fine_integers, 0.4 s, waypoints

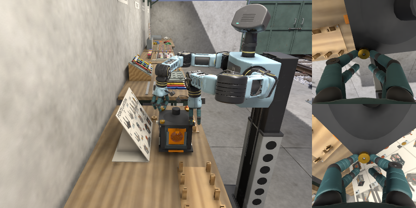R 498 -25 197, 7 -6 -100, 64 77 0, 22, tips 19 -19 131, 19 19 131, -19 18 131, -19 -18 131. L 319 137 197, -9 1 -100, -16 -99 0, 22, tips 18 19 131, 19 -19 132, -19 -19 131, -19 19 131. Base. Camera 492 1059 676, 2 -92 -39, -100 -2 0
49820,-2539,19680,10323,28810,-472,2175,1882,-1861,13113,1857,1934,13119,-1857,1845,13072,-1857,-1820,13077,31907,13695,19731,-31235,2549,1385,2198,1849,1871,13149,1857,-1948,13153,-1857,-1875,13078,-1857,1896,13062,0,0,0

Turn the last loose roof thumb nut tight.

48718,-3200,19735,20003,23359,-828,347,1876,-402,12503,1857,-369,12172,-1857,-210,12215,-1857,236,12220,32576,14792,19777,-28034,13337,1266,411,1850,595,12614,1857,28,12354,-1857,-97,12405,-1857,212,12389,-4,15,-4
